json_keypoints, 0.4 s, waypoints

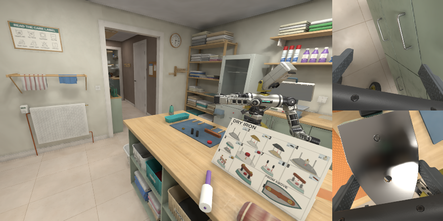R 434 -217 1022, 0 -1 -100, -89 -46 1, 96. L 445 195 762, 29 -30 -91, 19 -91 36, 110. Base. Camera 1513 -686 1440, -94 -16 -29, -18 98 4
{"right": {"points": [434.7, -216.5, 1142.3, 485.4, -190.7, 1021.9, 382.9, -244.0, 1022.7]}, "left": {"points": [410.2, 230.4, 871.3, 457.6, 135.2, 785.8, 433.1, 254.0, 738.9]}, "base": [0.0, 0.0, 0.000]}

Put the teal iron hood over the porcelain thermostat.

{"right": {"points": [434.7, -216.8, 1123.6, 478.5, -194.6, 1003.3, 390.0, -240.6, 1003.9]}, "left": {"points": [410.1, 230.4, 871.4, 457.5, 135.3, 785.8, 433.0, 254.0, 738.9]}, "base": [0.1, -0.1, 0.000]}
